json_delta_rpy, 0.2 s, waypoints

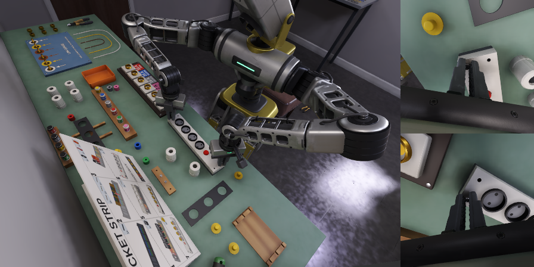R 312 -179 46, 0 0 -100, -49 87 0, 8. L 344 117 47, 0 0 -100, 76 -65 0, 8. Base. Camera 720 251 696, -51 -34 -79, -64 76 9

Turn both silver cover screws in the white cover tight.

{"right": {"position": {"x": 0.5, "y": -0.8, "z": 0.4}, "rotation": {"roll": 0.1, "pitch": 0.0, "yaw": -55.3}, "grip": 0.00}, "left": {"position": {"x": -0.5, "y": -0.6, "z": 0.4}, "rotation": {"roll": 0.0, "pitch": -0.1, "yaw": -55.5}, "grip": 0.00}, "base": {"forward": 0.0, "left": 0.0, "turn_left": 0.1}}
